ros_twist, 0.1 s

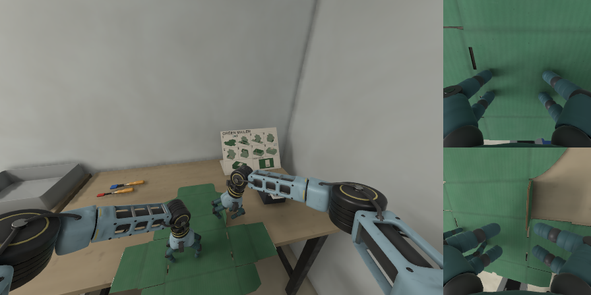R 558 -116 87, 6 28 -96, 0 -96 -28, 40, tips 19 -28 113, 19 28 112, -19 29 113, -19 -29 113. L 481 56 15, 0 0 -100, -1 -100 0, 71, tips 19 44 129, 19 -43 129, -19 -44 129, -19 42 129. Base. Head -11 28. Camera 142 -19 639, 87 -18 -46, -20 -98 0

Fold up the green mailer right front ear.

right_twist: {linear: {x: -0.209, y: -0.070, z: -0.021}, angular: {x: 0.16, y: 0.07, z: 0.01}}
right_gripper: {position: 0.041}
right_thumb: {thumb_x: 0.000, thumb_y: 0.000, thumb_z: 0.000}
right_index: {index_x: 0.000, index_y: 0.000, index_z: 0.000}
right_middle: {middle_x: 0.000, middle_y: 0.000, middle_z: 0.000}
right_ring: {ring_x: 0.000, ring_y: 0.000, ring_z: 0.000}
left_twist: {linear: {x: 0.000, y: 0.000, z: 0.000}, angular: {x: 0.00, y: 0.00, z: 0.00}}
left_gripper: {position: 0.068}
left_thumb: {thumb_x: 0.000, thumb_y: 0.000, thumb_z: 0.000}
left_index: {index_x: 0.000, index_y: 0.000, index_z: 0.000}
left_middle: {middle_x: 0.000, middle_y: 0.000, middle_z: 0.000}
left_ring: {ring_x: 0.000, ring_y: 0.000, ring_z: 0.000}
cmd_vel: {linear: {x: 0.000, y: 0.000}, angular: {z: 0.00}}
head: {pan: 0.00, tilt: 0.00}
